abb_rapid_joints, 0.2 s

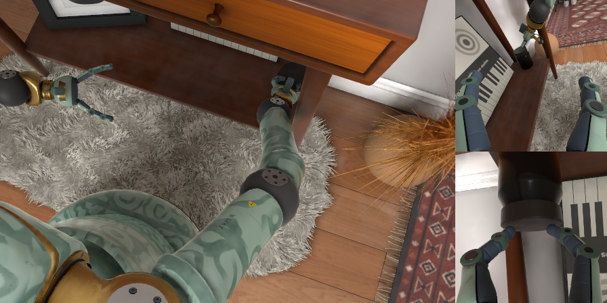R joints 68 26 -95 39 0 -18 8, 571 -246 114, 72 -8 -69, 11 99 0, 28, tips 0 -20 96, 0 19 97. L joints 38 53 -61 96 -17 30 120, 380 81 249, 34 -92 -20, -88 -24 -40, 83, tips 0 50 96, 0 -49 97. Torso joints 18. Camera 201 -220 998, 19 6 -98, 33 -94 0
T_ROB_R: MoveAbsJ [67.5,25.8,-95.0,38.8,0.3,-17.5,8.2], vmax, fine, tool0;
T_ROB_R: g_MoveTo 27.8;
T_ROB_R: Set_thumb [0.0,-19.7,96.4];
T_ROB_R: Set_index [0.0,19.0,96.5];
T_ROB_L: MoveAbsJ [37.8,53.3,-61.3,96.1,-17.1,29.5,120.1], vmax, fine, tool0;
T_ROB_L: g_MoveTo 83.2;
T_ROB_L: Set_thumb [0.0,49.7,96.4];
T_ROB_L: Set_index [0.0,-49.3,96.7];
Set_torso [17.6];

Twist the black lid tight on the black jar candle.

T_ROB_R: MoveAbsJ [67.5,26.4,-94.5,39.9,-0.4,-18.0,8.6], vmax, fine, tool0;
T_ROB_R: g_MoveTo 27.4;
T_ROB_R: Set_thumb [0.0,-19.8,96.4];
T_ROB_R: Set_index [0.0,19.1,96.5];
